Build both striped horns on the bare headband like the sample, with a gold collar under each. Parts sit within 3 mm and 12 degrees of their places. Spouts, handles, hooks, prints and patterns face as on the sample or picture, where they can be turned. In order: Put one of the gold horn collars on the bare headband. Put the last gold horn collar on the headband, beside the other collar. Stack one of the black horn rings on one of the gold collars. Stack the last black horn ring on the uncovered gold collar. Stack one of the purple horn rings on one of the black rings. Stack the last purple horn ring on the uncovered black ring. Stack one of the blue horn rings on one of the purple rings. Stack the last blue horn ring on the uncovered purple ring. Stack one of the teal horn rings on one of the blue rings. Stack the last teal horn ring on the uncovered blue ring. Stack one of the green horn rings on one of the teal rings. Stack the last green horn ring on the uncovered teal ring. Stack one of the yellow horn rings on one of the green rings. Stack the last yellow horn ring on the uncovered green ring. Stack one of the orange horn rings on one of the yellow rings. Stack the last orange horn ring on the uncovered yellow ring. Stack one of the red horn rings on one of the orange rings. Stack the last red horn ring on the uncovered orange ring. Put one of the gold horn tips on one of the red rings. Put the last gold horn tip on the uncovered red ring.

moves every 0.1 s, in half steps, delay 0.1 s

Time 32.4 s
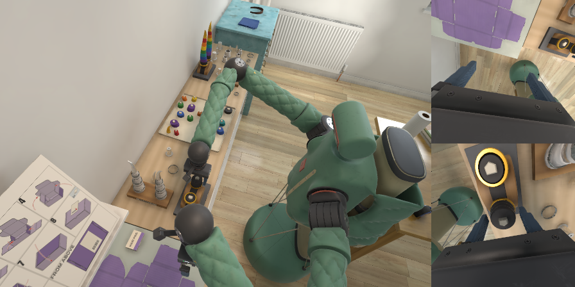C550 R501746398500600500404500528067e543672516 L500689304500600500523500597110e578691223

R520474562e525492547
R529484598500500500504
R536496617500498500500
R537506628501494498500
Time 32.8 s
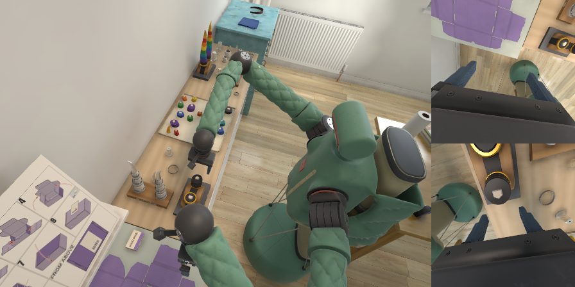C550 R506742412500600500404500528068e550670527 L500689304500600500523500597110e578691223

R538510631501492498500e566522605
R539510629500490500500e572522600
R538508624500490500500e575528597
R537510626500490500500e580530591
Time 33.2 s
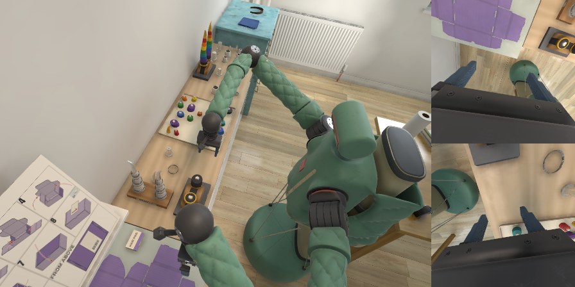C550 R514744440500600499402500521071e566673551 L500689304500600500523500597110e578691223

R539514629503490499500e586534591
R539512629503490499500e592536586
R537512626500490500500e596536577
R537510628500492500500e604538576
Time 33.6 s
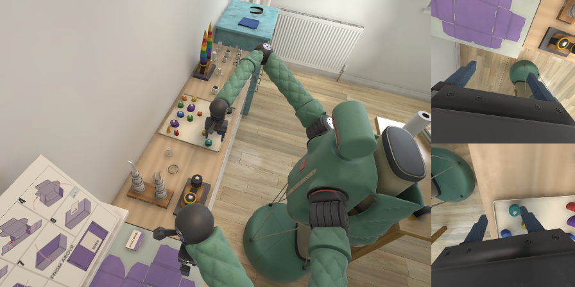C550 R523747470500600500401500513071e593682576 L500689304500600500523500597110e578691223

R539510629500492500500e607540568
R537512626500490500500e606542560
R537512626502490501500e608542554
R537512626503490499500e605540544
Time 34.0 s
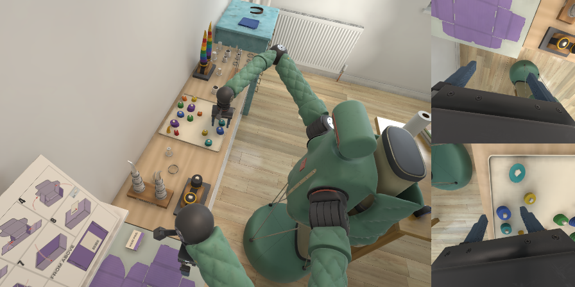C550 R531750494500600499400500507071e612688587 L500689304500600500523500597110e578691223

R538512631501490498500e611542540
R538512631500492500500e608544531
R537512628502492501500e604542525
R535514621502492501500e594538517
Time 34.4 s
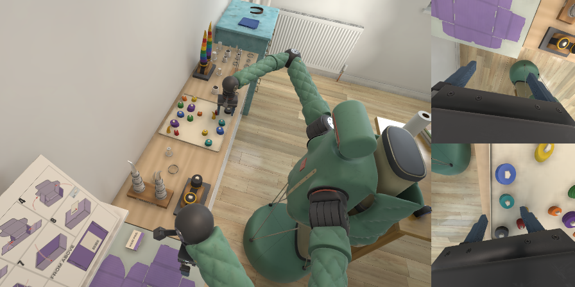C550 R539753521500600500400500500071e638697595 L500689304500600500523500597110e578691223

R533514610500494500500 Le497488503
R526518586
R519520560
R512524536
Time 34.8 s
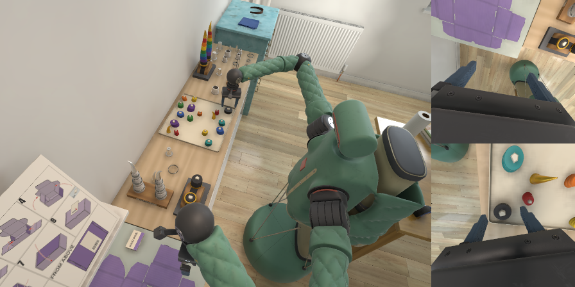C550 R545757542500600499400500497071e657705598 L500689304500600500523500597110e579690223

R505520517
R501514503
hold
hold
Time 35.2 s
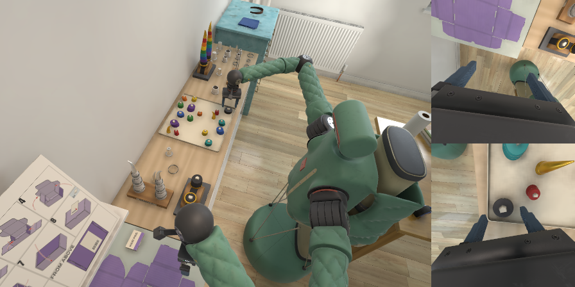C550 R546761545500600500400500497071e661707598 L500689304500600500523500597110e578690223

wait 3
R501498498
hold
R501498498
hold
